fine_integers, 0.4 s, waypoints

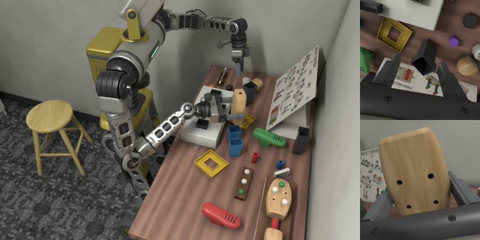R 446 20 207, 94 34 0, 34 -94 1, 83. L 413 291 186, 18 -19 -96, 9 98 -18, 61. Base. Camera 470 -921 1037, -20 69 -70, 96 27 -1
44645,1982,20668,-20312,-3607,-20417,8306,41344,29123,18589,1025,29356,-2751,6140,0,0,0

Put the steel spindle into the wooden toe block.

44641,1986,20727,-20292,-3599,-20433,7307,41446,35653,16984,-6298,28981,65,2740,1,-5,2
